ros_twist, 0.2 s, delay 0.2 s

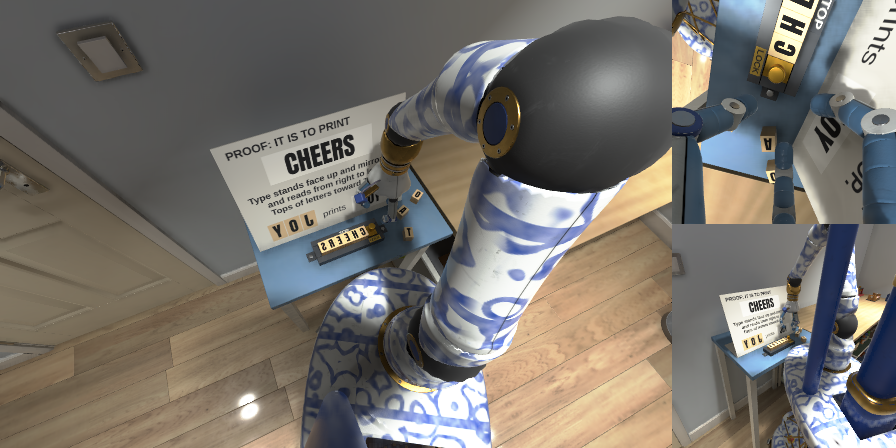R 365 89 896, -7 4 -100, 95 32 -6, 51, tips 0 -34 147, 29 17 147, -29 17 147. Base. Head 7 63. Camera 3 158 1493, 45 5 -89, 11 -99 0

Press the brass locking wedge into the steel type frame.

twist: {linear: {x: 0.003, y: 0.025, z: 0.078}, angular: {x: -0.02, y: 0.10, z: -0.34}}
gripper: {position: 0.051}
thumb: {thumb_x: 0.000, thumb_y: 0.000, thumb_z: 0.000}
index: {index_x: 0.000, index_y: 0.000, index_z: 0.000}
middle: {middle_x: 0.000, middle_y: 0.000, middle_z: 0.000}
cmd_vel: {linear: {x: 0.000, y: 0.000}, angular: {z: 0.00}}
head: {pan: 0.00, tilt: 0.00}
